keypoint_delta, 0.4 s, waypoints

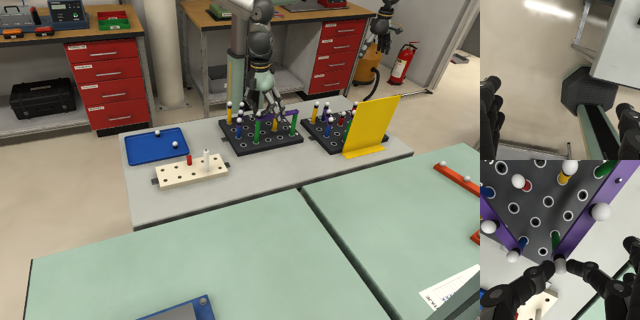R 88 533 881, 7 100 -3, 87 -8 -48, 10, tips 0 -14 143, 23 78 145, 0 14 145, -23 82 144. L 621 488 1345, 0 100 0, -85 0 -52, 126, tips 0 76 145, 23 -74 147, 0 -74 147, -23 -74 147. Base. Camera 1540, 3 65 76, 100 -4 0

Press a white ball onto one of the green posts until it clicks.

R500496500507499495490501505t500531481i500500500m500454465r500500500 L500500500 B500500500
